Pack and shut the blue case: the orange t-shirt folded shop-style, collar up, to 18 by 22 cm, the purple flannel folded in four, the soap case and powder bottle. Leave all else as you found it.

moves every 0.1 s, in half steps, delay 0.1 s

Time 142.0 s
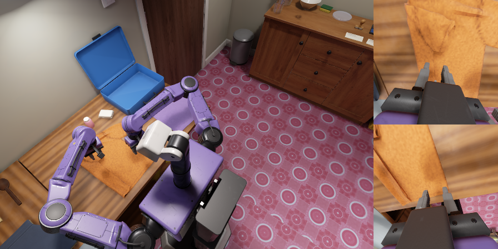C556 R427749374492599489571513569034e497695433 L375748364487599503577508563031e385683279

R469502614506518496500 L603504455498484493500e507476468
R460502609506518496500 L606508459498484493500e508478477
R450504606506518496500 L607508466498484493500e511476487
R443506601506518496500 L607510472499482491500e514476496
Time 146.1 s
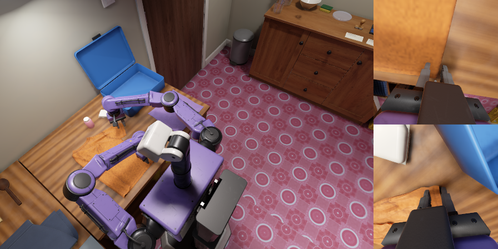C556 R389772427500600500591500541026e472709421 L438771369500600500557500582027e398681304

R494506498501500498492 L496504494501500498490
R492506497 L496504492
R492506497501500498496 L496504492501500498497
R491506497 L494504492
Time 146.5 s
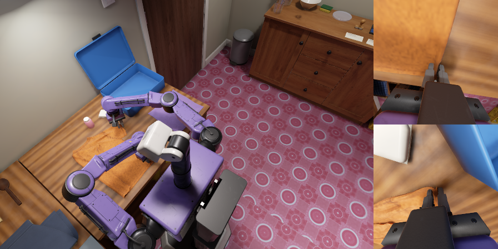C556 R388772426500600500591500541010e471709420 L437771368500600500558500582010e398680304

R492506497500500500497 L494504494500500500497
R492506497 L494504494
R492506497 L494504494500500500495
hold
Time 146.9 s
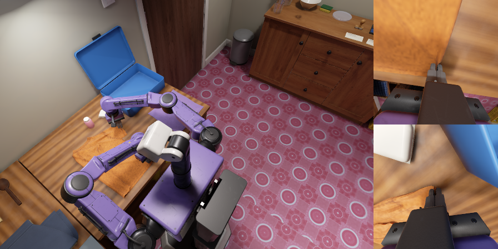C556 R387772426500600500591500541005e470709419 L437771367500600500558500582002e397680303

R494508498 L496504494
hold
R496506499
R498506499 L498506499
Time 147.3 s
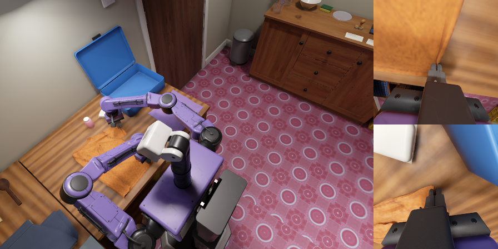C556 R386772426500600500591500541005e469709419 L436771366500600501558500582002e397680302

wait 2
R499494497502496501500 L498502499
R496480494504492501500 L497498497501500498500
R493460491506486502500 L497492497503500497500
R489442483508482503500 L496484494506500496500
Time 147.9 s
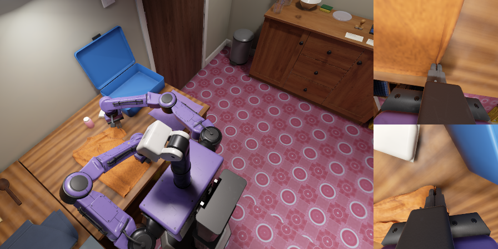C556 R386770425499600501590500543005e469709419 L436771366500600501558499582002e397680302

R485434476509478505500 L494480492506500496500
R480434467511476506500 L495478490508500496500
R476438460513474507500e489476488 L494480487508500496500
R472444454513474507500 L492482487508500494500
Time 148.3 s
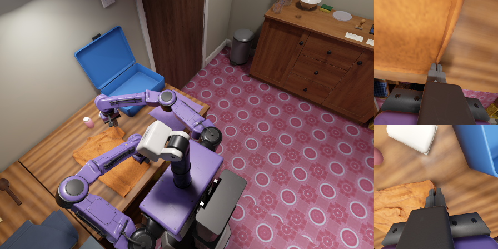C556 R383761421496600506585500553005e469703418 L435768365502600504558495582002e395678298

R467450448513474507500 L489484483508500494500
R466456446513472507500 L490484481508500494500e478504459
R464462441513472507500 L488486481508500494500
R462466440514470507500 L488488481508500494500
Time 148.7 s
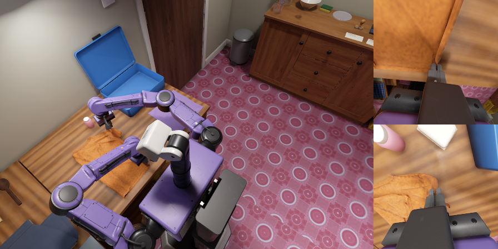C556 R378753414492599512576499565005e467700415 L433766363505599509557490581002e392677292

R460470437514470507500 L488490481508500494500
R460474437514470507500 L488490481508500494500
R459480437513470507500e475494462 L488492481508500494500
R459486435512470508500e476502466 L488494479509500493500
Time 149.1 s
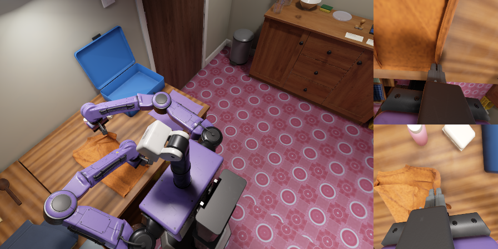C556 R372748404486597518565496576005e463697409 L431764360508599513557484581002e389678285

R458494432512470508500 L488496479509500493500
R458500432514470509500 L486498478509500493500
R458502432516468508500 L486498478508500494500
R458506432516468508500 L486500478508500494500
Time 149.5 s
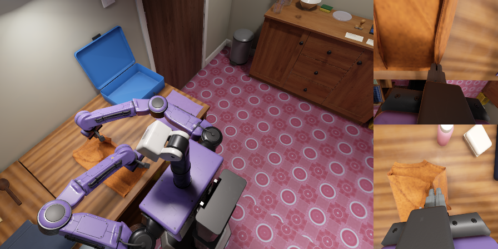C556 R365747394479595521552492585005e459698404 L429763356512598518556478580002e386680278

R457512434514468507500e477514458 L488502479508500494500
R459520435514468509500e475520462 L488504481508500494500
R460528437514468509500 L490506481509500493500
R462536440514470509500 L488508481509500493500
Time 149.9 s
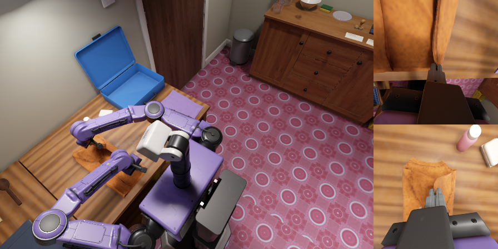C556 R358749384471593525537487592005e454699397 L427764353515596523556473579002e384682271

R465542443514470509500 L489512483509500493500
R469550449512470508500 L491514484508500494500e487530459
R474560459513472507500 L492516487508500494500e489528464
R481564470511474506500 L495518490508500496500e491526471
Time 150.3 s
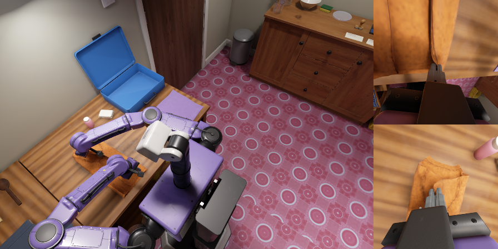C556 R353756375463589526522481596005e452703391 L426765351519594527555467577002e382685265

R486560480509480505500 L496518494508500496500
R492548487507484505500 L497514497
R496532492
L501506498
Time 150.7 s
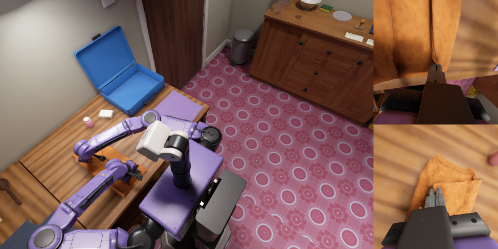C556 R351765372458587526512477597005e450707390 L425768350520593531554463576002e381689261

hold
hold
L500500500
hold
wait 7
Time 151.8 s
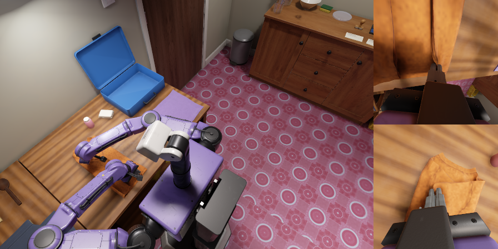C556 R350766371458587526511476597005e450708390 L425768349520593531554463576002e381690261

R501500503 L499500497
R504500506 L496500494
R506500508 L493500489
R507500511 L494500487
L493500489
R504500508 L494500492
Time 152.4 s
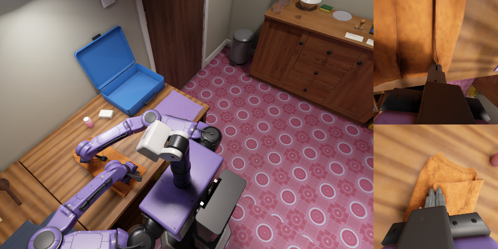C556 R351766372458587526511476597005e451708391 L424768348520593531554463576002e381690259

L496500494
hold
hold
hold
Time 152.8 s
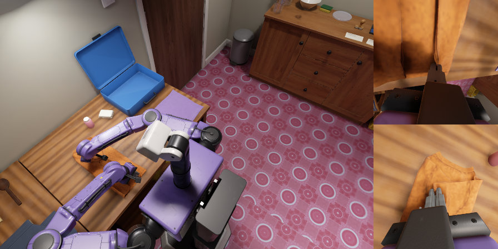C556 R352766373458587526511476597005e451707392 L423769347520593531554463576002e381690257

hold
R500500500500500500506 L499498497500500500510
R501500498500500500520 L497496497500500500522
R499498496 L496494494
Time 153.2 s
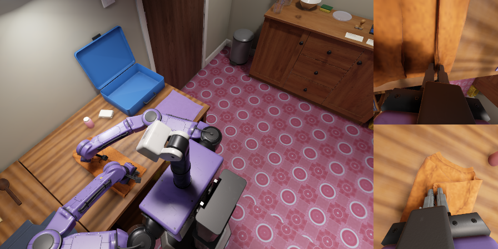C556 R352766373458587526511476597023e451707392 L423768347520593531554463576024e381690257

R501496492500500500506 L496492492500500500507
R500494489 L495492490
R500490489e498502495 L494488487
R500472489e503494499 L490478481
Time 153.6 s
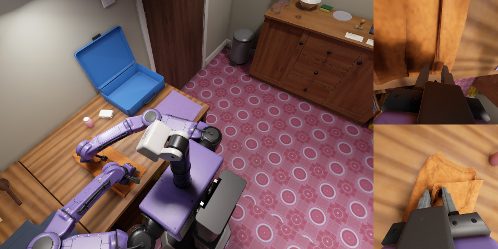C556 R352766372458587526511476597031e451707391 L422767346520593531554463576031e381690255

R501454490498500499500e502488501 L483464475497500501500
R505442493492502499500 L476454471492500504500
R510442501486502497503 L470450466487500506500
R515446512482504496500 L461452467484500509500e514478473
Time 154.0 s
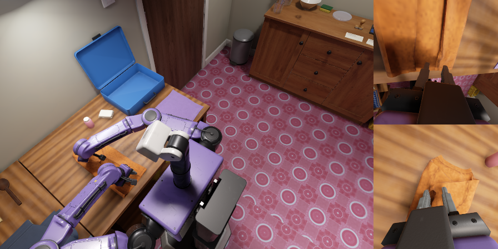C556 R352759371458587524511478597031e451706391 L420762342519594529554465576031e382689250

R518452521482504496500 L456454470483500511500e514478479
R524456529483504494500 L450456474483500511500e513478488
R528460535483504494500 L447458477481500510500e511478493
R534462544483504494500 L447462481481500510500
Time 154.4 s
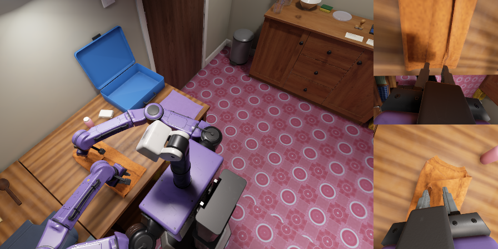C556 R355752374460590517513487598034e454702396 L413755337514597521556474579031e385685246

R534468548485504495500 L448466484484500509500
R531476545487504495500 L457474489487500508500
R525484536491502497500 L467480493
R515490522 L479488495494500504500
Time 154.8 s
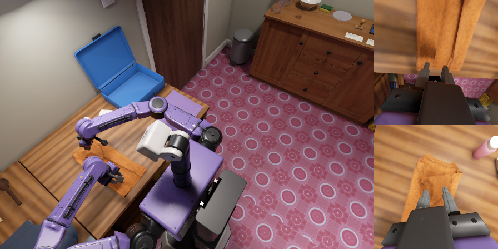C556 R360747381463592510514495599034e458700404 L405750335509599513557484581031e386682246

hold
hold
hold
hold
B496500500
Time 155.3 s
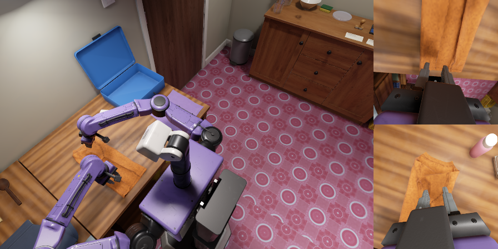C556 R361746383463593509514496599034e460699407 L403749334508599512557486581031e386681246

B484500500
B472500500
B469500500
B479500500
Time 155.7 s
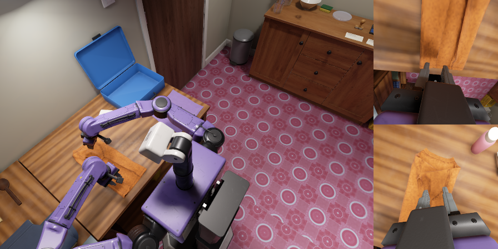C556 R365747380464593508514497599034e465699403 L407749332508599511557486581031e391681243

hold
R491510507
hold
hold
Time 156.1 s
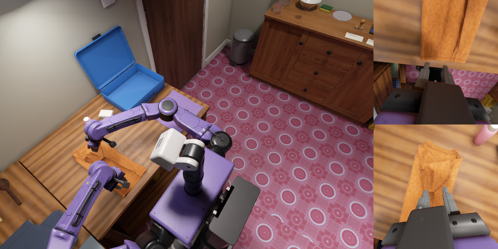C556 R370746376463593509514496599034e470699400 L412749328508599512557486581031e396681240

hold
hold
hold
hold
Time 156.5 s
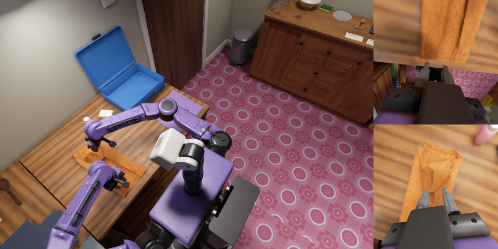C556 R371746376463593509514496599034e469699400 L412748328508599512557486581031e396681240

hold
hold
R516500497501494498500 L498500495499508502500
R533502497501488496500 L493500489499516502500
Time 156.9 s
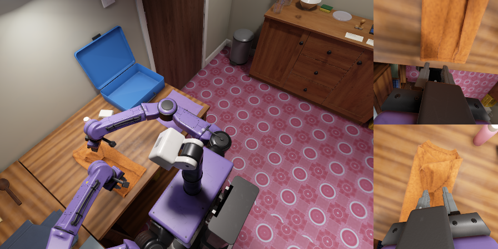C556 R371746376463593509514496599034e469699400 L412749328508599512557486581031e396681240

R560500493505478493500 L488500481499530504500
R579500487505472491500e544496551 L487498476498540506500
R590500485506466489500 L486498474497546508500
R595502482507464487500 L486500474499550508500
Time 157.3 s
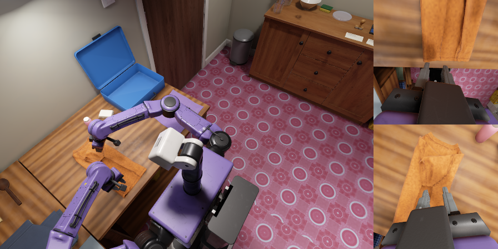C556 R378746376465593507505494600034e474698406 L411749326508599510567487573031e396682238

R593502484507464486500 L485500476499550508500
R591502481507462486500e540496537 L486500478497552508500e497520484
R588502478507462486500e537498532 L488500481497552508500
R584504477507462487500e534500529 L491500484497552508500
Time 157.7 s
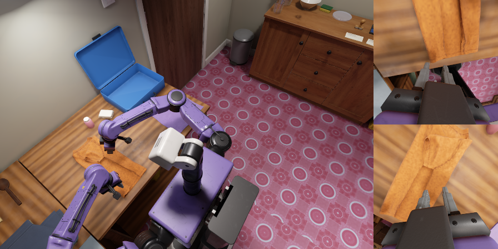C556 R392746373470595505486491599034e481697413 L408748322506599508585491552031e396685235

R581504475507464487500e530498523 L492500487497550508500
R577504474507464486500e527496520 L494500487497550508500
R574504471507462486500e519496513 L495500490497550508500
R571504468507462486500e514496509 L496500492499552508500
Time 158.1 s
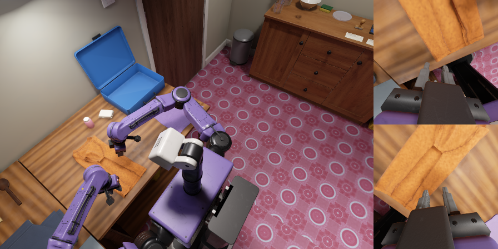C556 R405747369475597503466489593034e486697417 L407749320504600506596495527031e395687233

R567506466507462486500 L499502497499552508500
R563508465507464487500 L503506499499550508500
R559514464507464487500 L504512499497550508500
R557522465507464487500 L508516503497550508500
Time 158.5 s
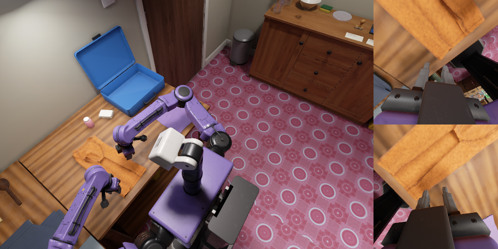C556 R415748364481598502447488584034e488696418 L406749319501600504600499499031e394689233

R555528464507462487500e496512501 L511524504497552508500
R552534465507462487500e492518499 L513530507499552508500
R551538463507462487500e487520495 L516534508499550508500
R547540463507464487500e484518492 L518536508499548508500
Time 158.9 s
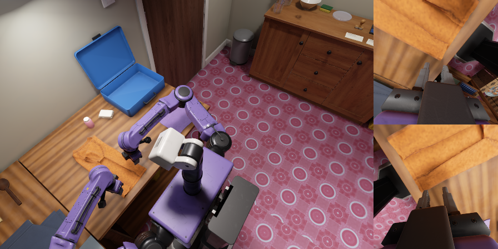C556 R424751358487599502431489571034e488697418 L408752319498600503596503472031e393690235

R539536467507470487500e484514492 L518532508498542506500
R530530475503476491500 L514526509498534506500
R518520485502484494500 L510518508499522504500
hold
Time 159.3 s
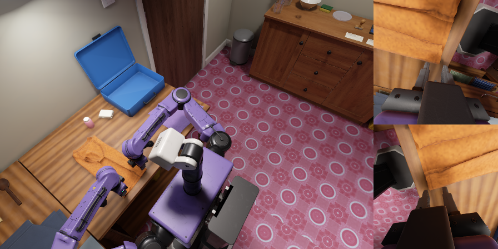C556 R430757353493600504419492558034e486700417 L411757321495600503586506450031e392692238

R505504498
hold
L501500498
hold
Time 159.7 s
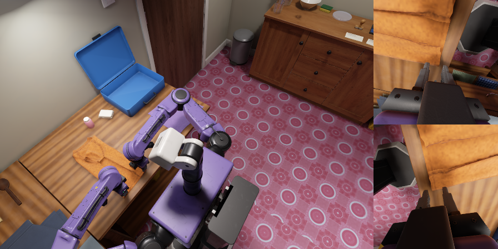C556 R431759352494600504416493554034e485700417 L411759321494600503584507446031e391692239

R500500500 L500500500
R499506497 L499506502
R499516497 L499516502
R499530497 L501528504501502498500
R499540497501502498500 L501540504e492524506
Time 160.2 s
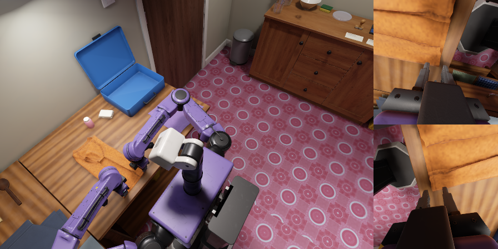C556 R431760352494600504416493554034e485701417 L411760321494600503584507446031e391693240

R499546497 L501546504e491528507
R501548498 L499548502
R501542498 L500542500
R501534498e497526501 L500534500
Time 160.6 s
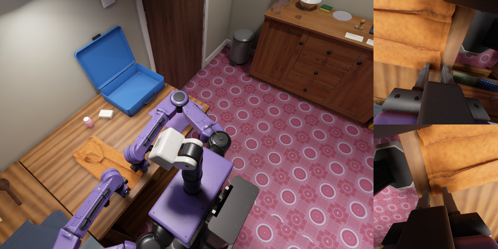C556 R431767351495600504417493555034e484704416 L411767322495600504583506445031e390696241

R500520500
L500510500
R500504500
hold
